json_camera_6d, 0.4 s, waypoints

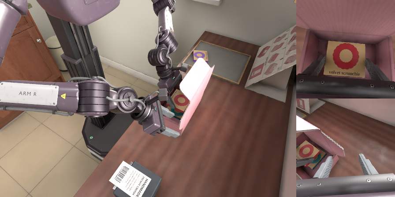R 80 84 578, 71 38 59, 12 76 -64, 65. L 133 -4 778, 45 75 48, -53 66 -53, 99. Base. Camera 679, -1 -64 -77
{"right": {"position": [0.080, 0.084, 0.578], "rotation": [0.689, -0.529, -0.495, 0.120, 0.758, -0.641], "gripper": 0.065}, "left": {"position": [0.133, -0.004, 0.778], "rotation": [0.719, 0.021, -0.695, -0.534, 0.657, -0.532], "gripper": 0.099}, "base": [0.000, 0.000, 0.000]}

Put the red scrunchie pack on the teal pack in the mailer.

{"right": {"position": [0.081, 0.084, 0.578], "rotation": [0.685, -0.541, -0.488, 0.128, 0.749, -0.650], "gripper": 0.065}, "left": {"position": [0.133, 0.030, 0.802], "rotation": [0.719, 0.020, -0.694, -0.536, 0.652, -0.536], "gripper": 0.096}, "base": [0.000, 0.000, 0.000]}
